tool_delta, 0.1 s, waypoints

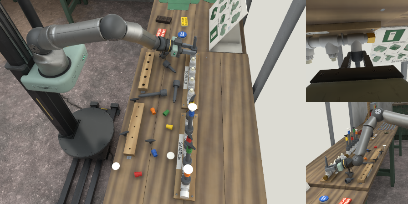R 170 878 963, 97 26 -2, 2 0 100, 33. Camera 959, -4 81 58, 100 5 0

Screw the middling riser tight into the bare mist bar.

R500499500513500503492
